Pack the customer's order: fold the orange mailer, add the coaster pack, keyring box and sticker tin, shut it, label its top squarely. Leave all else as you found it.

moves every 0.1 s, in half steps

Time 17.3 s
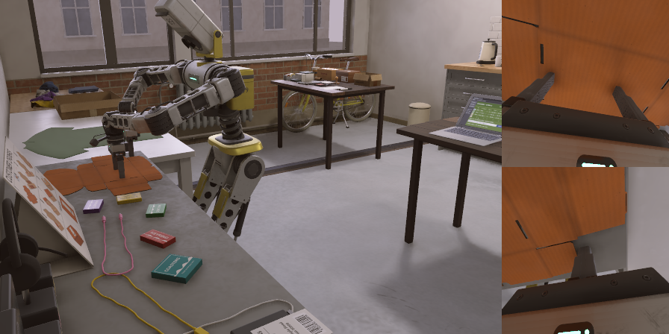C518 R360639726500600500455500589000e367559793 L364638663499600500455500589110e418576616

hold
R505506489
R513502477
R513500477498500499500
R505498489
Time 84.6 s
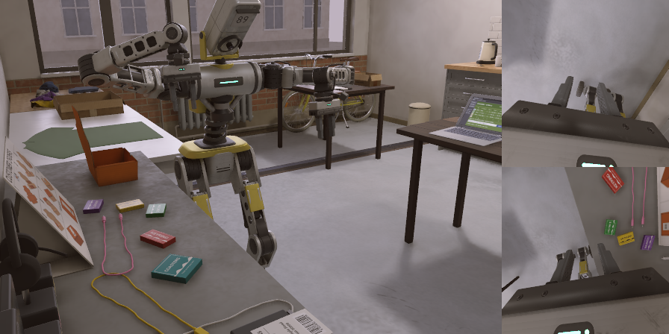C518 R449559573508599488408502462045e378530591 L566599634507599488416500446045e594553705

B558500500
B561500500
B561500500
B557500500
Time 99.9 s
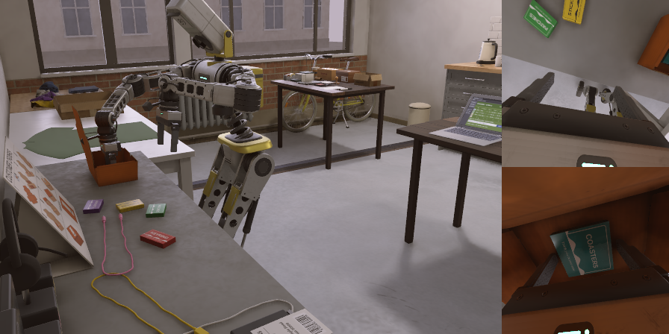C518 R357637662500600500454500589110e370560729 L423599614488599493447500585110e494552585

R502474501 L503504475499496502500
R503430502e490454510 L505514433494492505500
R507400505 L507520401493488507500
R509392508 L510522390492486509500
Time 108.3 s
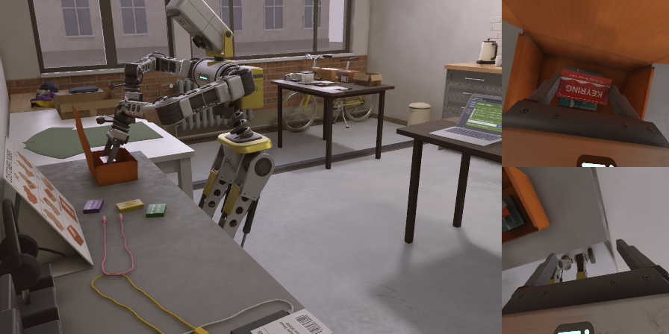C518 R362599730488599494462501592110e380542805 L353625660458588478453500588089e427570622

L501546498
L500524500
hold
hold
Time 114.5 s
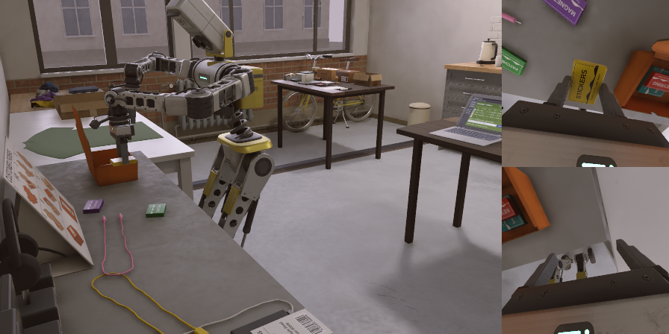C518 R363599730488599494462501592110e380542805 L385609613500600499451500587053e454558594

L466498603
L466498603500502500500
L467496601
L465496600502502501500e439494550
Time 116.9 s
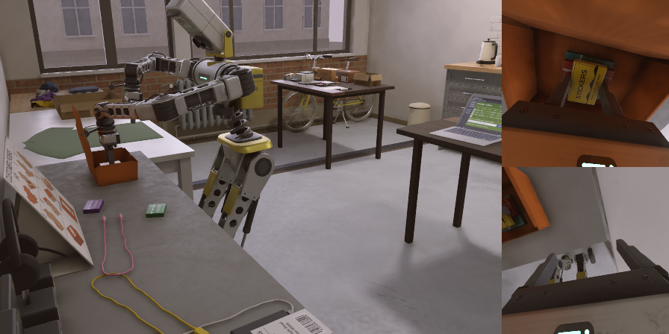C518 R363599730488599494462501592110e380542805 L357629662500600500454500589053e422567631

hold
hold
R500500500500500500460 L500500500500500500525
R500500500500500500460
R500500500500500500460
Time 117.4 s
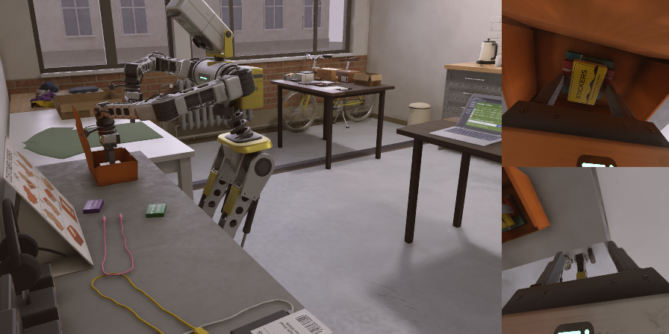C518 R363599730488599494462501592069e380542805 L357629662500600500454500589078e422567631

R500500500500500500471
hold
hold
R486490485499516497500 L504486483502512504500
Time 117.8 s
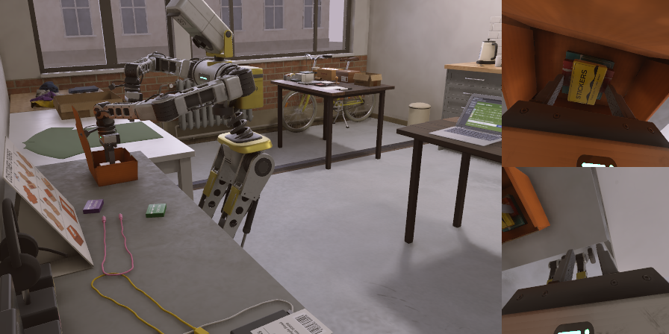C518 R363599730488599494462501592040e380542805 L357629662500600500454500589078e422567631

R459476457498544489500 L513458453508534510500
R440464435497562483500 L518438428510550517500
R436462427497568483500e457468417 L520432421512554518500
R437462430496568485500e466466416 L521432427512554518500
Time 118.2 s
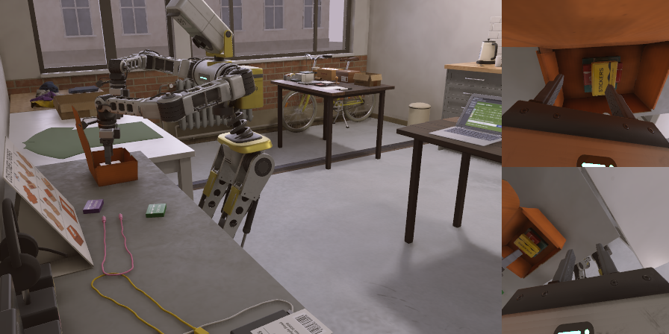C518 R351592718496600495502505600040e372537791 L360617649490599508485491598078e431564614

R435460431496568485500e472476418 L523432428512554518500
R435462431496568485500 L524432427512554518500
R435462429496568485500 L524432427512554518500
R431468431496566485500 L523432428510554517500
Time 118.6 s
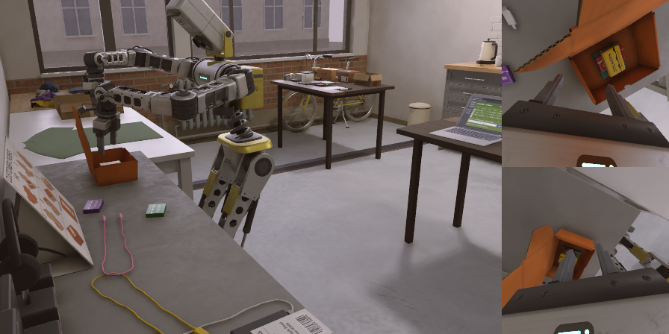C518 R338584703505600493551504586040e366533772 L366602633483596523527483595078e444560601

R428478436496564485500 L523434428510554517500
R428490446497558486500 L516442434510552517500
R435500458497546491500 L502454441509550516500
R441506466497538493500 L491464446509548516500
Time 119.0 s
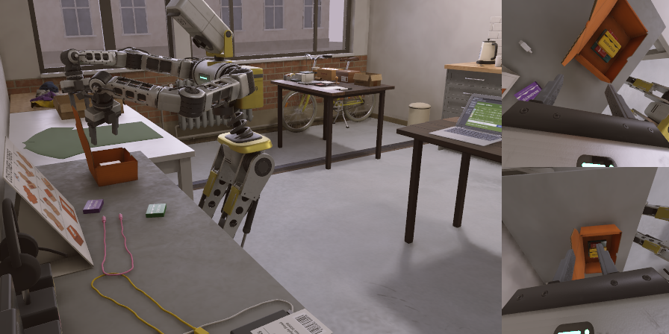C518 R323581690511598487582498557040e365534751 L369590618482591537563482576078e448557597

R454510478499528494500 L485474458508542513500
R477506491501514498500 L480490472506528509500
L477500484503520507500
R498500503499500502500 L475504490503516507500
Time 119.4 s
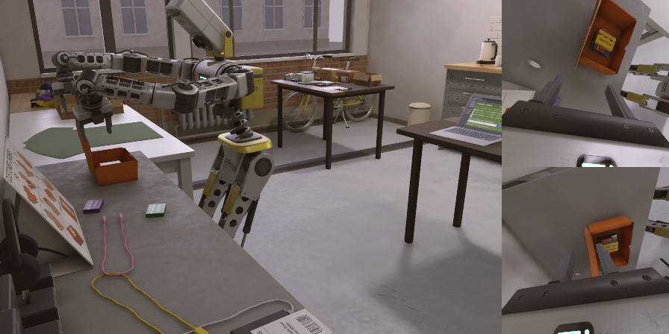C518 R317582687512598485589496546040e367536740 L365586611485588546580484558078e442554602

R497500501499500502500 L475504490503516507500
L473504486503516507500
L476504486501516506500
L486504493501512503500
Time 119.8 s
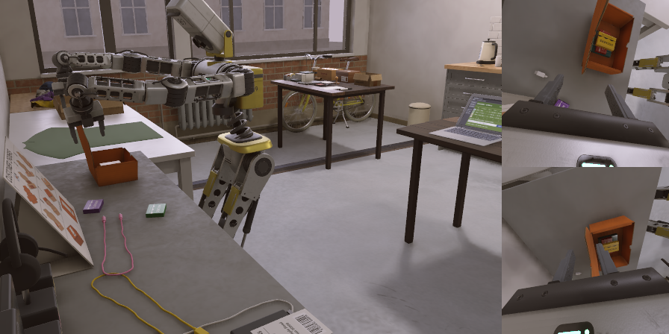C518 R317582687512598485589496546040e367536741 L359587609487586549587486547078e431549612

hold
hold
hold
hold
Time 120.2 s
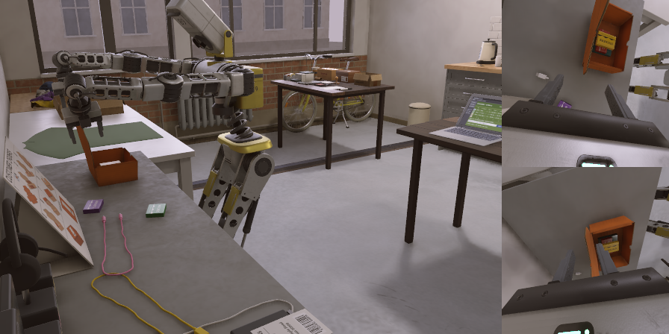C518 R317582687512598485589496546040e367536741 L359587608488586550588487545078e429547615

hold
hold
R505532496503500495500 L494528515500498500462
R510564492504498491500 L491556535
R511572491504498491500 L491562535
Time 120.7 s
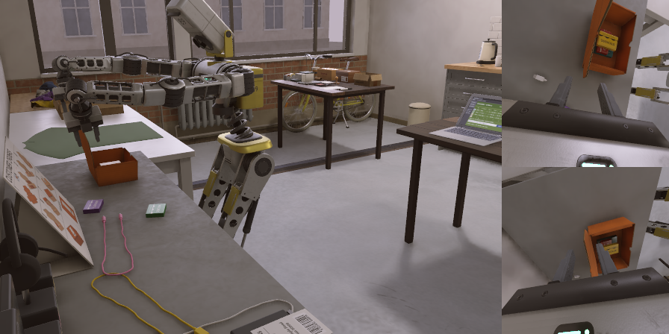C518 R318589687515598487588492546040e367540738 L358593612488586549588486546040e431553612

R509554494503500492500 L492546529
R506528499502500497500 L496524517
hold
R500500500 L500500500
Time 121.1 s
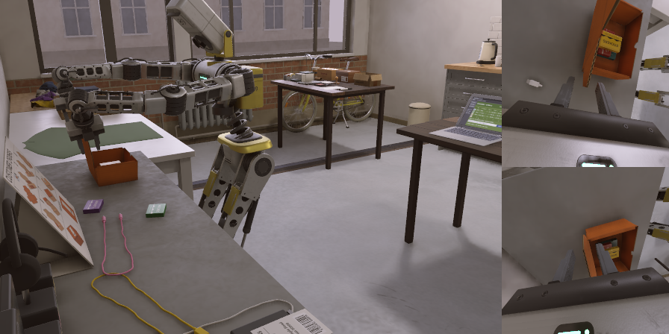C518 R320596686519598488588489546040e367544736 L357600616487586549588487546040e432557612

hold
R500500500500500500460 L500500500502500501460
hold
hold
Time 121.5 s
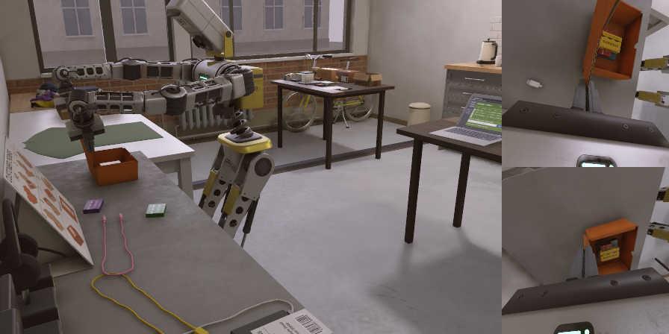C518 R320596686519598488588489546002e367544736 L357600616487586550588487546002e432558611

hold
R500500500500502500500 L502500501499496497500
R506498502503516499500 L508498503498484496500e530506470
R512498503506532499500e491486538 L514498507497470498500e557512445
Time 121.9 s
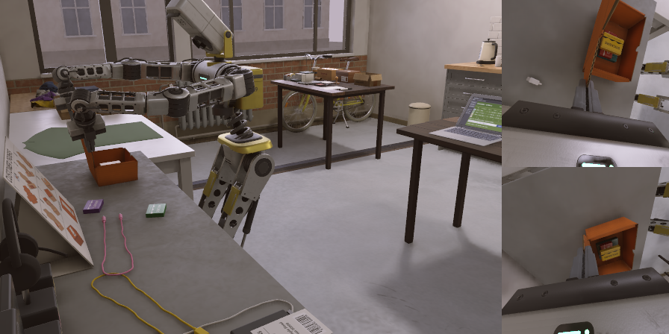C518 R320596686518598488591488538002e366544737 L357600616483586548584487553002e435558608

R518496505506544502500 L521498515494456498500e571518439
R523496506505552503500 L522496520492448497500
R530498506503560507500 L525498527491440499500
R537498503502570511500 L528498534491432503500
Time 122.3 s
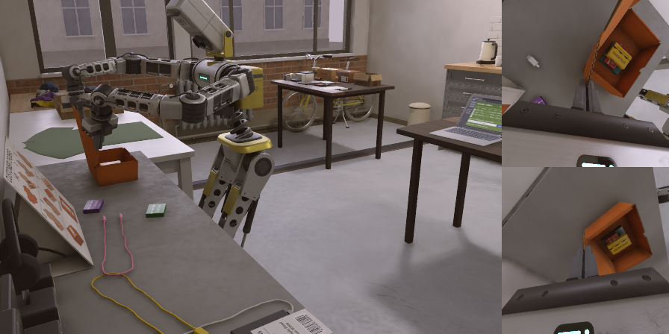C518 R326595687508599486600491498002e364539751 L362599621466588532555491583002e450562597

R542498499501576513500 L528502541490426508500
R544502499495576514500 L524504546490426510500e530516489
R544506496491574516500 L522508546490428515500e506522502
R545508494486572520500 L519514547491428520500e490528510
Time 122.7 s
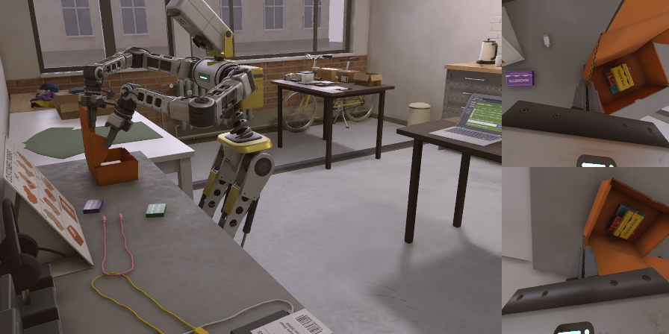C518 R335596687487598483584502445002e365533763 L367600630447585500503502600002e458565593

R546512493483570522500 L516518545492430526500
R543518493477566523500 L514522543494436530500
R539522493473558525500 L510526538493444534500
R536526498471544528500 L509532533493456539500
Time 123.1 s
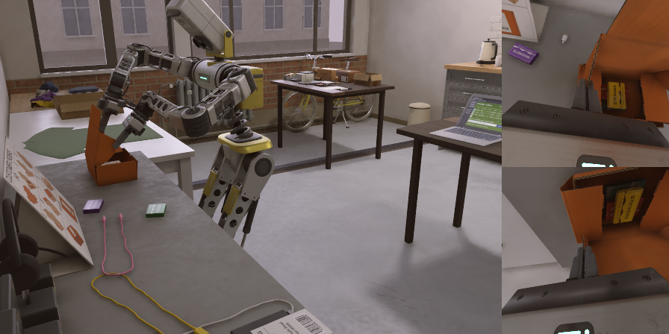C518 R344600686459589478551502414002e367528766 L370604639434568468458502591002e452573599

R530530502471530531500 L510536524492470540500
R527538506475514534500 L514542515487486540500
R522536507477504537500e490538493 L513540509481496538500e518540512
R519544508480502537500 L513548506481500535500e518538512
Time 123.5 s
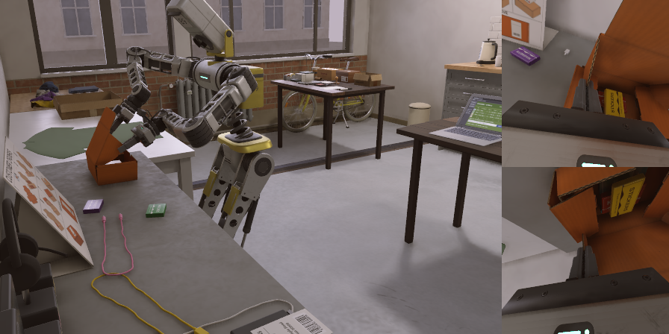C518 R349604687434567467542497409002e365533767 L373608642420539455450496586002e452583604

R516552509486500531500 L511556502485500529500e518538512
R513552509497498512500 L509556501493500510500
R513550509
L509552501505502486500
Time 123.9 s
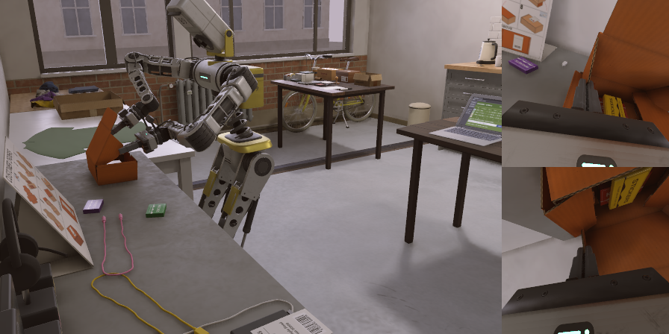C518 R349604687424553462541495409002e364539764 L373609642415523452450495586002e453587606

R512548511511496488500
L510550500
hold
hold
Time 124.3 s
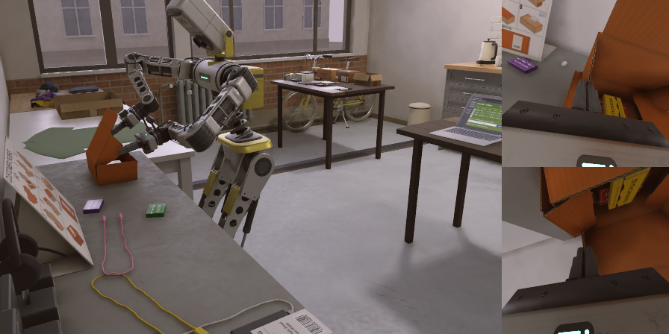C518 R349605686424553462541494409003e364540763 L372609643415522452450495586002e453588606

hold
hold
hold
R511542515513494487540
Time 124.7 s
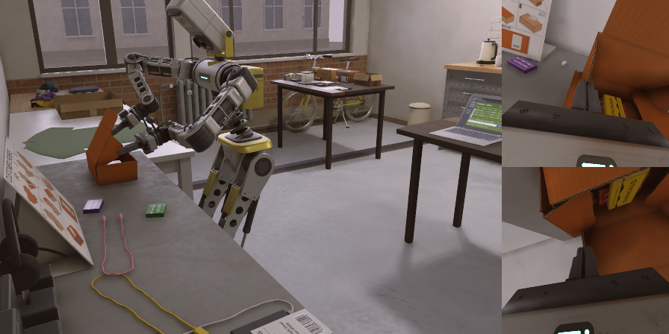C518 R349605686424553462541494409003e364540763 L372610643415522452450495587002e453588606

R511542515513494487540
R505532511511496491540
R494504498504498498540
R497500498
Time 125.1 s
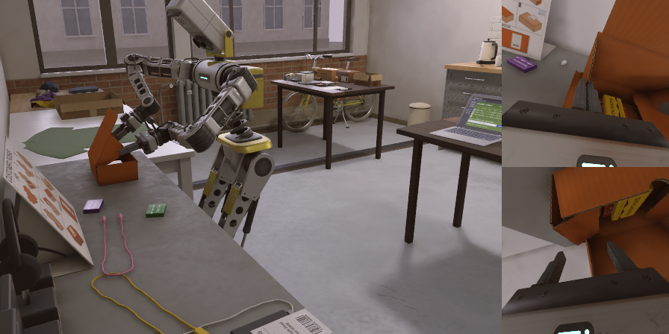C518 R351610688427558463543496410079e364541764 L373610643415523453450495587002e453588606

hold
R507490512510494490500
R523468537523486474500
R519460557532474471500e529448600
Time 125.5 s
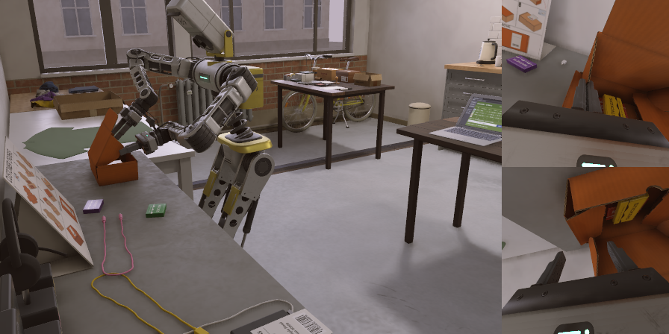C518 R354605694438570465549501413079e366535770 L373610643415522453451494587002e453588606

R494472562534460475500e539466609
R471486563534452479500e544472598
R467484548532448485500e538468565
R469478527531444487500e526468530
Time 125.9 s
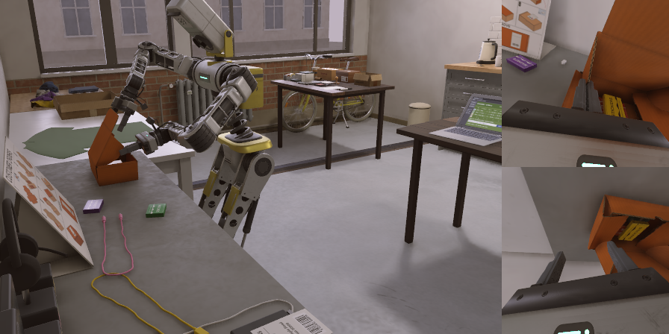C518 R349601706461585466577511437079e374528790 L373610643415523453450494587002e453588606

R471474514533442487500e510482507
R473466494535436488500e489504480
R478460473536430486500e471518454
R478454461539422486500e466508426
